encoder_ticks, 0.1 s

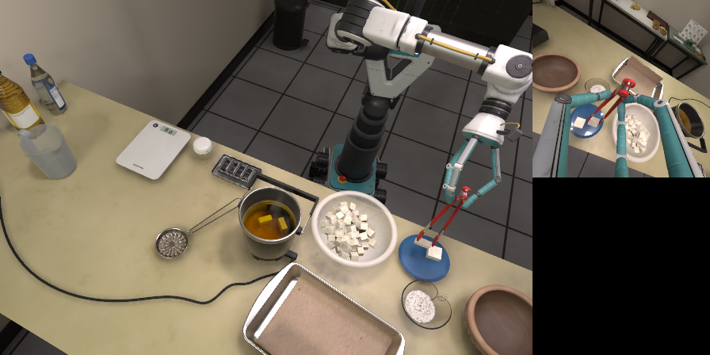R joints 136 1 -103 71 -98 86 -8, 690 97 304, 74 -21 -64, -27 -96 0, 11, tips 0 -27 198, 4 2 198, -4 3 199. Torso joints 280. Base. Camera 1233 -253 1040, -57 -9 -82, -20 98 3
3593,2059,877,2856,934,3030,1961,11,0,-27,198,4,2,198,-4,3,199,280,0,0,2048

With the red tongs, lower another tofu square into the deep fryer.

3595,2058,878,2854,934,3031,1960,19,0,-11,194,-15,-8,189,17,-10,188,280,0,0,2048
